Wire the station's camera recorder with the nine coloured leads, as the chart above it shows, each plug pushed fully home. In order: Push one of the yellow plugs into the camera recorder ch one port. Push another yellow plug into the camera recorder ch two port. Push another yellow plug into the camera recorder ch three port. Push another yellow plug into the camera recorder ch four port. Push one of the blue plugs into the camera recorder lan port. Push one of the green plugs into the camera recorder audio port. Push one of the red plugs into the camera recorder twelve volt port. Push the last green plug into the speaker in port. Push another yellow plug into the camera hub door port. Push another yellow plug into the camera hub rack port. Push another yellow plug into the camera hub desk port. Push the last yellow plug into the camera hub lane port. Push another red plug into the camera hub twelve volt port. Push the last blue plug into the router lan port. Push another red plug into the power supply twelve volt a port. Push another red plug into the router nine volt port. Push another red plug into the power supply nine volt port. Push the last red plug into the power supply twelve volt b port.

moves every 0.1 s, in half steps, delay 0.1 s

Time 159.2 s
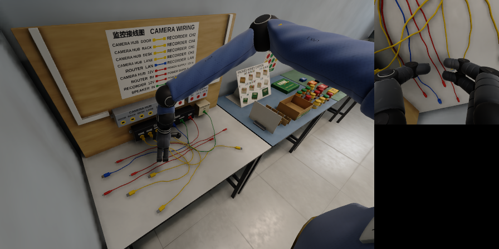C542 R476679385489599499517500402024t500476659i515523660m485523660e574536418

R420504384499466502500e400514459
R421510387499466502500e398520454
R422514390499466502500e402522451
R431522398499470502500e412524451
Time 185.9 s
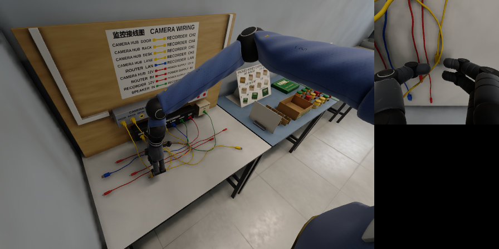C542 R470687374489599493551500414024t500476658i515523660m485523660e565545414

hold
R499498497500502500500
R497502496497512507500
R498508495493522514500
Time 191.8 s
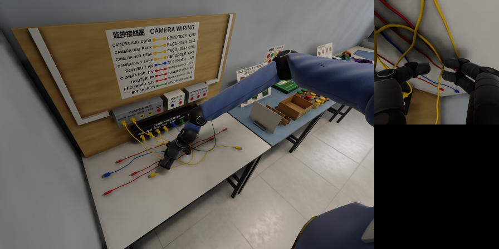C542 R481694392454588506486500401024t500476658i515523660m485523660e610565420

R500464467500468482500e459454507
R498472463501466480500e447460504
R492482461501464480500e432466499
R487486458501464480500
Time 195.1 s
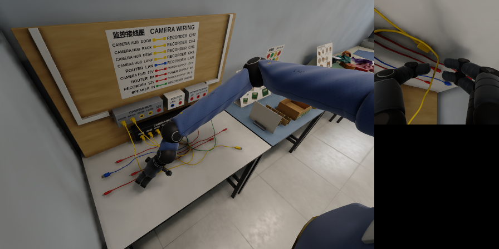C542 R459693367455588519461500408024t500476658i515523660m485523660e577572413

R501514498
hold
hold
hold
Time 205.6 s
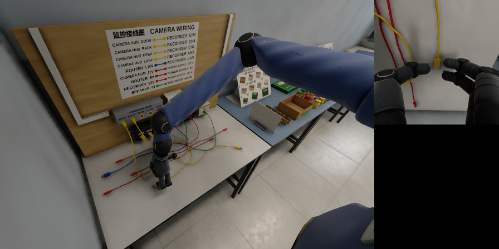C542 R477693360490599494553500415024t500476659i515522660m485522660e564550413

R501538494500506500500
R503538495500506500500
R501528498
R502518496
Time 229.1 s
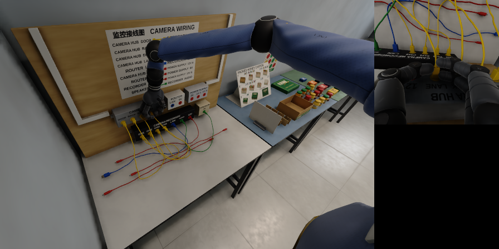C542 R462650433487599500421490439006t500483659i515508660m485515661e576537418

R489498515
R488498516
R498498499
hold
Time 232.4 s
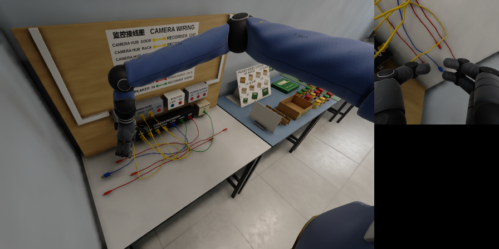C542 R441657374490599496497496400024t500476658i515522660m485523660e549535408

R431568407503448504500e409536441
R431574412503448504500e409538435
R437578423503450504500e418544434
R442576437502454505500e428546437
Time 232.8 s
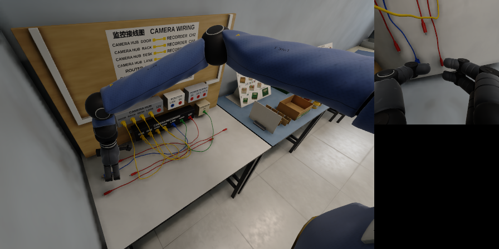C542 R428671357491599494530498405024t500476658i515522660m485523660e530542395

R460570459502466505500e452542453
R478554476503480504500
R491528491503492504500
R499508497501498503500
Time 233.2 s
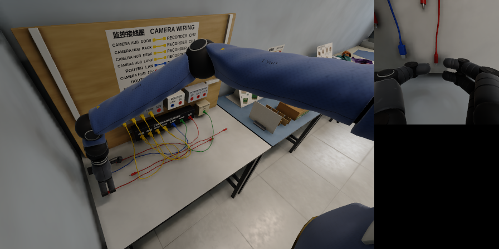C542 R419687347491599493555499416024t500476658i515522660m485523660e518550384

R500498500
hold
R499502497500500500500
R500520500499498497500t500503499i500497499m500497499
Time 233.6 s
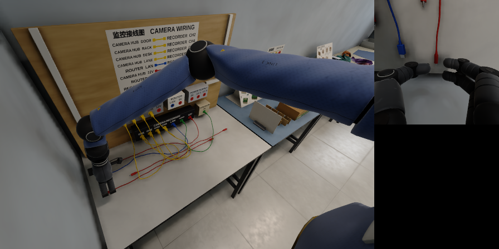C542 R418687347490599493555500416024t500476658i515522660m485523660e518551384

R500542500497496492500t500502500i500498500m500498500
R501556498497496492500t500505498i500496499m500496499
R499558497498498495500t500499500i500500501m500500501
R501546498500500496500t500503499i500497499m500497499
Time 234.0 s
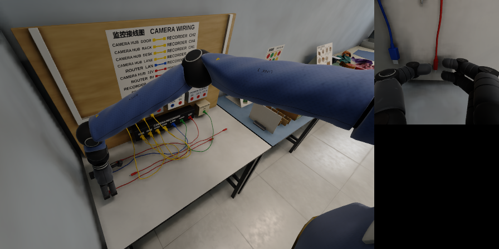C542 R419697347495599491557496418018t500480657i515520659m485520659e515556380

R501530498t500498502i500501501m500501501
R502514496t500499501
hold
Ri500501500
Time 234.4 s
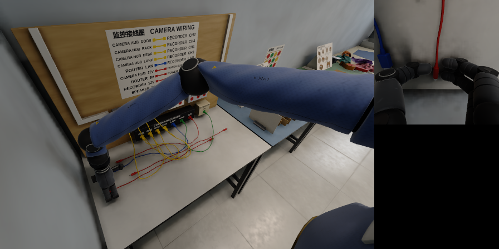C542 R419703348496599491556494418019t500479658i515520660m485520660e514562377

hold
R499498497t500504500i500496500m500495500
R499500497t500505500i500495500
R499504497t500505500i500495500m500494500
Rt500504500i500495500m500494499
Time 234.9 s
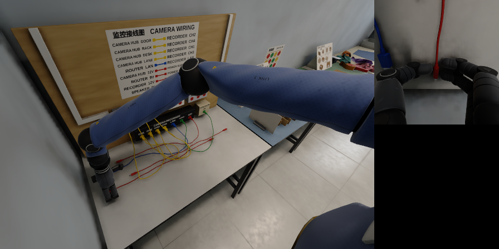C542 R419703347496599491556495418014t500481658i515518660m485517660e513562377

Ri500496500m500495499
Rt500503501i500496501m500495500
Rt500498500i500496501m500501500
Rt500499500i500500501m500499500
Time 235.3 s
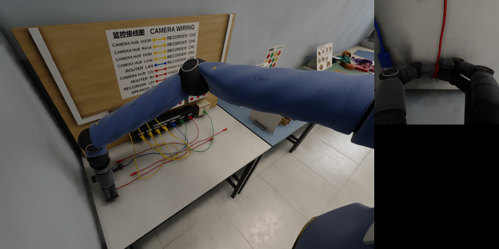C542 R418703348496600491556495418005t500485658i515513659m485512660e513562376

Rt500503498i500498499m500497498
hold
hold
Rm500497499
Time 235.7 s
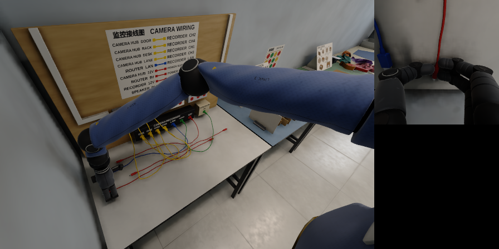C542 R418703348496600491556495418005t500485658i515512659m485512660e513562376

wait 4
R501500498
R501492498
R501480498
R501454498
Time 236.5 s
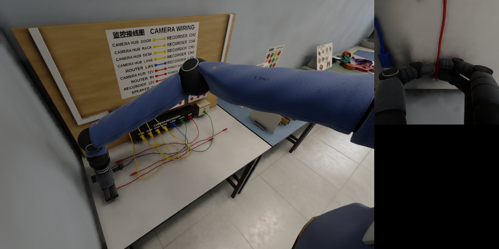C542 R418702348496600491556495418004t500485658i515512659m485511660e513562377

R501436498e503460512
R502452496t500504498i500498499m500496498e499472506
Ri500497499e497492496
R499498497t500505498
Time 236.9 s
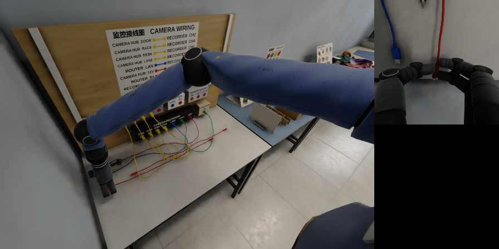C542 R419693348495600491556495418004t500485658i515512659m485511660e515555380

Ri500496499m500495498
Rt500506497i500496498
R502498496m500494497
R507496490
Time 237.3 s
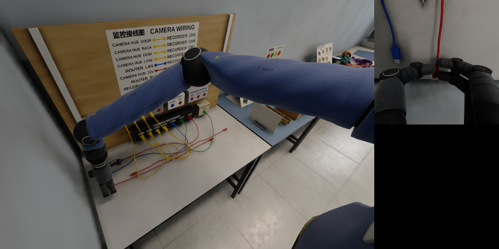C542 R418693348496599491556495418003t500485658i515511660m485511660e514555379

R518494471t500507496i500495498m500493497
R535490446
R556484420500502500500t500508495i500494497m500492496
R573478407498506499500e527496526
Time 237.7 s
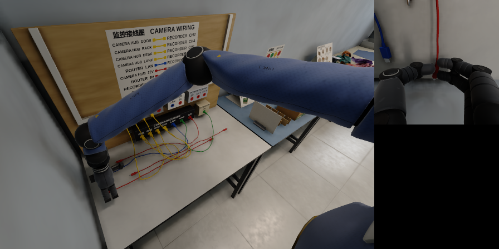C542 R424692340496600491556495417003t500485658i515510659m485511660e516554381

R590472405496518498500t500510495i500494497m500491496e534500532
R601464419496528498500e545506539
R613454443495534497500e564502553
R620446475495536497500t500511493i500492496m500489494e580490565
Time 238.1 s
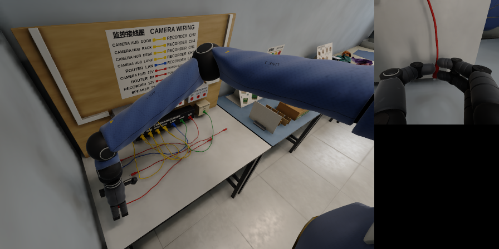C542 R443686323494599491544494410002t500486659i515510659m485511661e524554388

R618440512493536497500
R612438540494536495500t500512493
R602438564494536495500t500513492i500491495m500488494
R587438582495536497500e625460568
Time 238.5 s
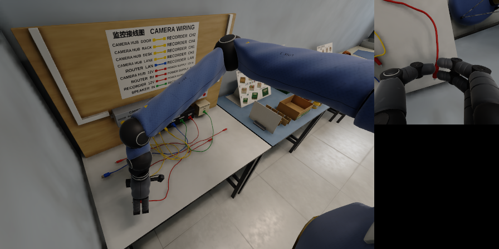C542 R467673327492599489518491402002t500486659i515510660m485511661e543550403

R562440603495536497500
R540442616495536497500t500514491i500490494m500487493
R523448624495536497500
R517452628496536498500t500515490i500489494m500486492e596466531
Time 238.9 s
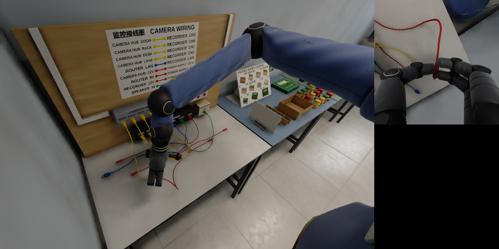C542 R479661349489599488492487401002t500486659i515510660m485511661e569542416

R511454630496536498500
R509456630497536501500
R506460631497536501500t500517489i500488493m500485491
R504466631497536501500e561486511
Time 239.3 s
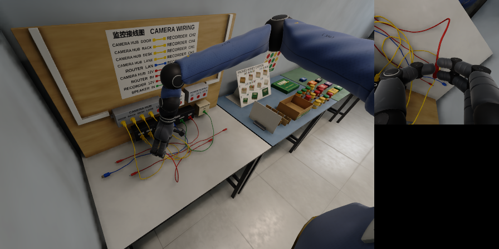C542 R482652377485598488467484407002t500486659i515509660m485511661e588536421

R500472631497536501500e548484507
R496476633499536502500t500518488i500487492m500483490
R493484634499536502500
R491492631499536502500
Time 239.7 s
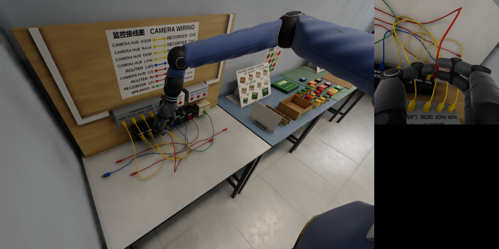C542 R481647405482598489444481420002t500486659i515509660m485511661e599533423

R486500626501532503500t500519487i500486492m500482490
R482508611501524503500e487506498
R480514584502514501500t500520486i500485491m500482489e472508498
R481512553e473512496
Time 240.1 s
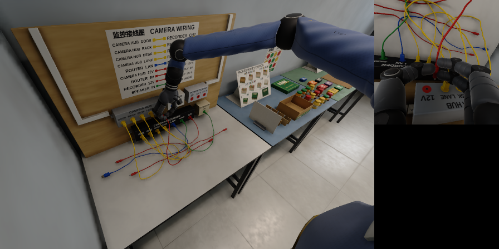C542 R478648431479597492429479433001t500486659i515509660m485511661e601534423

R490506522e483512499
R496502503e492506498
hold
hold
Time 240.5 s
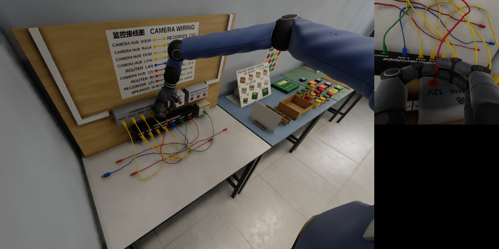C542 R476650436479597492428479434001t500486659i515509660m485511661e597535423

hold
hold
R498496495
hold
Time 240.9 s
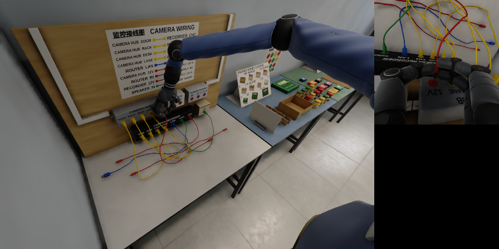C542 R476650436479597493428479434001t500486659i515509660m485511661e597535423

hold
hold
R499496497
R497496501500504500500
R496496503498508499500
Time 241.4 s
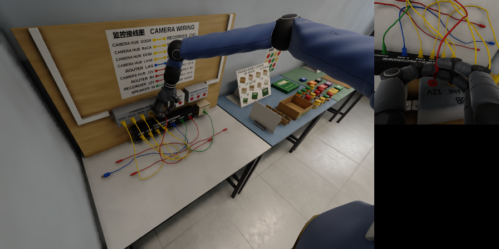C542 R476649436479597493428479434001t500486659i515509660m485511661e597535423

R496498503498508499500
R496498505500506500500
R496496505500504500500
R493496505
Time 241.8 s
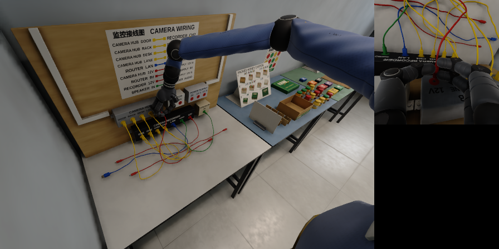C542 R475650438479597493424479438001t500486659i515509660m485511661e596536423

R493496505
R494496508
R492496507
R491496509
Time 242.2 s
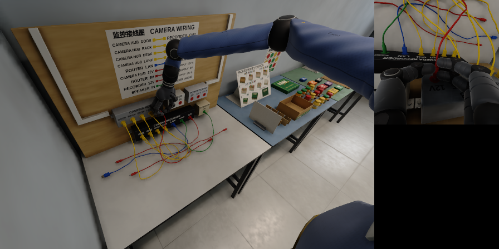C542 R474650439479597493424479438001t500486659i515509660m485511661e595536422

R491494509
R490494511
R489494513
R490496511
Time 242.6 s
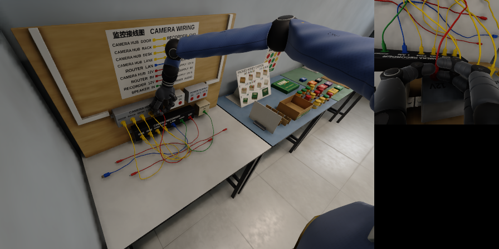C542 R473650440479597493424479438001t500486659i515509660m485511661e593536422

R490494511
R487494514
R485494517
R499498497
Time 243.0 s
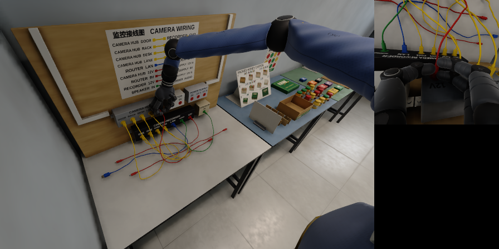C542 R473650440479598493424479438001t500486659i515509660m485511661e592537422

R501496498
hold
hold
hold
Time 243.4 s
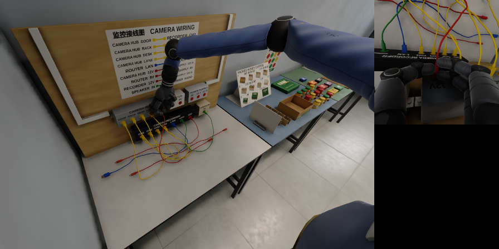C542 R473650440479597493424479438001t500486659i515509660m485511661e593537422

hold
R499492497
hold
hold
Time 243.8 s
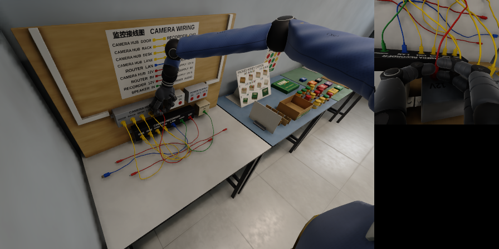C542 R473650440479597493424479438001t500486660i515509660m485511661e593537422

R500494496m500482489
Rt500513490i500491494m500489492
Rt500501496i500504498m500501497
R503494495t500491500i500512500m500511499
Rt500489501i500514501m500512500
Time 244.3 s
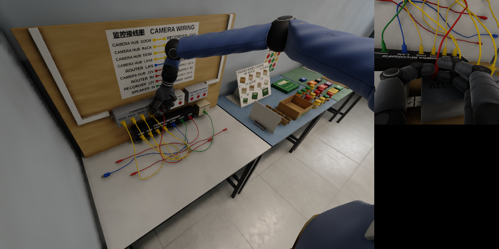C542 R473650440479597493424479438002t500486659i515510659m485511660e594536422

R502496496t500490501m500510501
Rt500496499i500504500m500504500
R501496498t500500499
R504480497
